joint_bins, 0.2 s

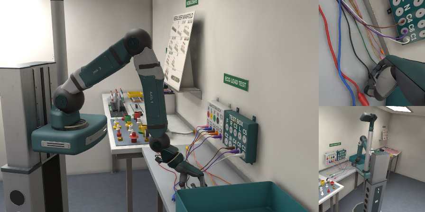R joints 1 46 127 -36 -35, 541 -19 -2, 17 -35 -92, 90 43 0, 3, tips 18 33 106, 18 60 107, 6 43 74. Torso joints 673. Base. Camera 652 -1091 575, -21 95 -22, 98 22 0

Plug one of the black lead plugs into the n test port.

128 128 128 128 128 1 128 130 128 127 127 129 128 128 128 128 128 128 128
